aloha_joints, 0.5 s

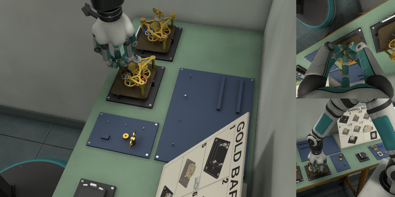R joints -6 30 121 0 29 31, 498 43 78, 0 0 -100, 91 -42 0, 15, tips 0 -16 146, 15 -5 145, 10 12 145, -9 12 145, -14 -6 146. Torso joints 768. Base. Camera 421 -609 711, 14 61 -78, 95 -30 -6
[-0.098, 0.522, 2.119, -0.007, 0.500, 0.537, 0.10, 0.000, -0.016, 0.146, 0.015, -0.005, 0.145, 0.010, 0.012, 0.145, -0.009, 0.012, 0.145, -0.014, -0.006, 0.146, 0.768, 0.000, 0.000, 0.000]

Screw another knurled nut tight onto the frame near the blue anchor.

[-0.096, 0.518, 2.123, -0.006, 0.496, -0.517, 0.09, 0.000, -0.016, 0.146, 0.015, -0.004, 0.145, 0.009, 0.010, 0.145, -0.009, 0.011, 0.145, -0.014, -0.005, 0.146, 0.768, 0.000, 0.000, 0.000]
